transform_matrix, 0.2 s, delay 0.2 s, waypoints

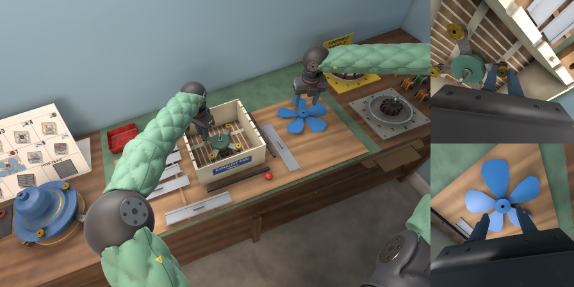R 562 -670 91, 0 0 -100, -73 -68 0, 58. L 802 -314 85, 0 0 -100, 100 1 0, 22. Base. Camera 289 65 879, 45 -38 -81, -75 -65 -11
right matrix: 0.679 -0.734 -0.001 0.562 -0.734 -0.679 0.000 -0.670 -0.001 0.000 -1.000 0.091; gripper: 0.058
left matrix: -0.007 1.000 0.004 0.802 1.000 0.007 -0.002 -0.314 -0.002 0.004 -1.000 0.085; gripper: 0.022
base: 0.000 0.000 0.000

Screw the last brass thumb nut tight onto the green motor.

left matrix: -0.007 1.000 0.004 0.802 1.000 0.007 -0.002 -0.314 -0.002 0.004 -1.000 0.079; gripper: 0.014
